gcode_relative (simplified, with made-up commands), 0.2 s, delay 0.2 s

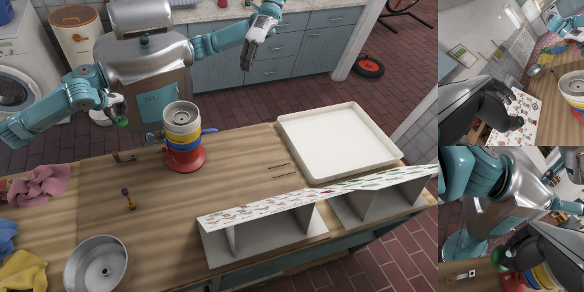R 275 -200 1079, 0 -1 -100, -54 84 0, 10, tips 15 33 124, 24 58 125, 7 58 126. L 497 200 1314, 10 -14 -98, -56 81 -18, 37, tips 15 -21 124, 24 -73 125, 7 -73 125. Base. Camera 1018 -246 1767, -51 35 -79, 52 85 4

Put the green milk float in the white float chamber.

T1 G91 G1 X13.5 Y37.9 Z23.3 A0.1 B0.0 C-0.3 S0.0
T2 G91 G1 X0.0 Y0.0 Z0.0 A0.0 B0.0 C0.0 S36.3
